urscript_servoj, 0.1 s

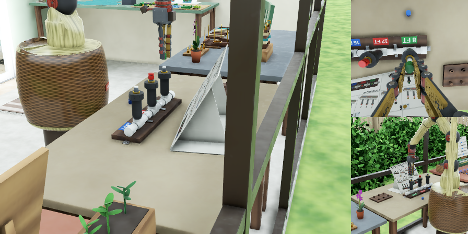R joints 20 0 36 102 0 42 -4, 477 -159 232, 0 0 -100, 27 96 0, 18. Torso joints 278. Base. Camera 667 -1770 633, -8 92 -38, 100 9 -1
servoj([0.3421, 0.0069, 0.6242, 1.7835, -0.0003, 0.7260, -0.0693])
rq_move(220)
set_torso([0.278])
set_base([0.000, 0.000, 0.0000])

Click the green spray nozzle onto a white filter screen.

servoj([0.3432, 0.0201, 0.6350, 1.7813, 0.0002, 0.7042, -0.0704])
rq_move(235)
set_base([0.000, 0.000, 0.0001])
